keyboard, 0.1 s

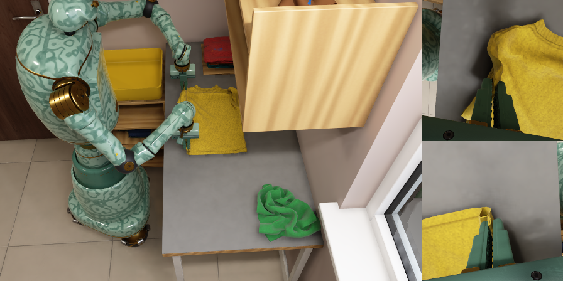R -107 1347 1046, 0 100 -1, -100 -1 -5, 4. L -127 1300 1355, 0 100 1, 100 0 5, 5. Base. Camera 2193, 0 78 62, 100 0 0

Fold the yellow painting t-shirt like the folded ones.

R> d6 z2 L> d14 w1 z2
